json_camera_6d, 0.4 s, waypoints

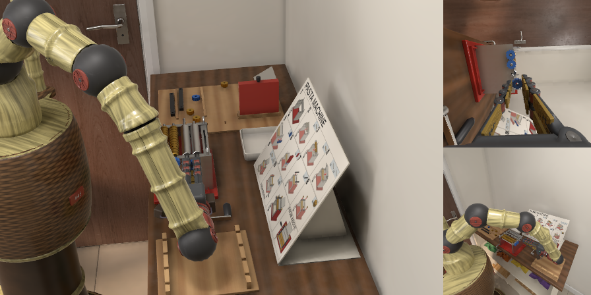R -73 54 1637, -8 -54 84, -5 -84 -54, 23. Base. Camera 1026, -5 -85 -52
{"arm": {"position": [-0.073, 0.054, 1.637], "rotation": [-0.995, 0.086, -0.040, -0.051, -0.840, -0.540], "gripper": 0.023}, "base": [0.000, 0.000, 0.000]}

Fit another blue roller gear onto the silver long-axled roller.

{"arm": {"position": [-0.075, 0.058, 1.654], "rotation": [-0.996, 0.084, -0.043, -0.048, -0.847, -0.530], "gripper": 0.013}, "base": [0.000, 0.000, 0.000]}
